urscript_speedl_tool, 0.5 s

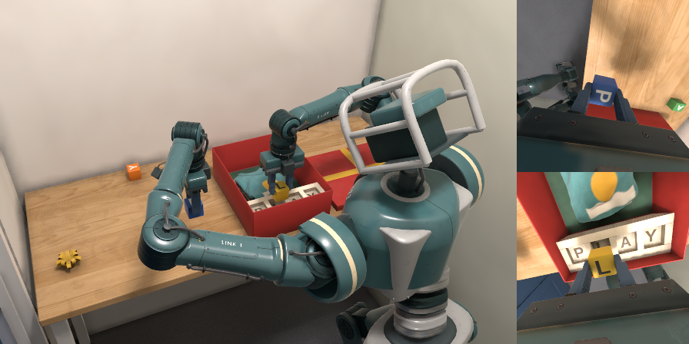R 75 886 1075, -1 100 1, 92 0 39, 39. L -151 849 962, 0 100 0, -39 0 92, 39. Base. Camera 1033, 1 61 79, 100 -2 0

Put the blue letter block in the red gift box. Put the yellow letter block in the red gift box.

speedl(in_tool([0.004, 0.000, 0.015, 0.00, -0.01, -0.01]), a=5) # right
rq_move(178) # right
speedl(in_tool([0.000, 0.000, 0.000, 0.00, 0.00, 0.00]), a=5) # left
rq_move(179) # left
set_base([0.000, 0.000, 0.000])
